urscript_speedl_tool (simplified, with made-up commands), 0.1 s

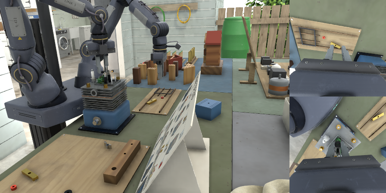R -192 227 987, -3 100 6, 90 0 43, 19. L 65 308 1151, 0 100 0, -26 0 -96, 26. Base. Camera 462, -2 34 94, 100 5 0

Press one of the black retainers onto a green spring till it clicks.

right: speedl(in_tool([-0.008, -0.001, 0.041, 0.00, 0.00, 0.00]), a=5)
right: rq_move(255)
left: speedl(in_tool([0.000, 0.000, 0.000, 0.00, 0.00, 0.00]), a=5)
left: rq_move(195)
set_base([0.000, 0.000, 0.00])
